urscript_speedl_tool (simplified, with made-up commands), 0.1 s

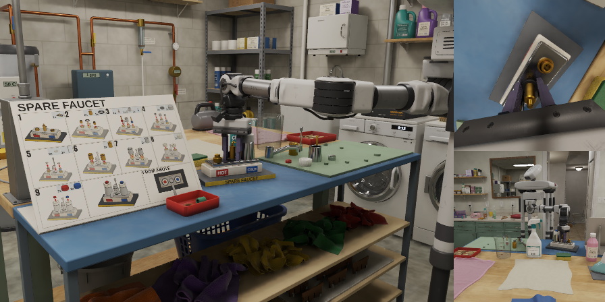R 18 278 1227, 0 100 0, -94 0 35, 31. Base. Camera 1208, 0 21 98, 100 -1 0

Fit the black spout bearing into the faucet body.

speedl(in_tool([0.000, 0.000, 0.000, 0.00, 0.00, 0.00]), a=5)
rq_move(149)
set_base([0.000, 0.000, 0.00])
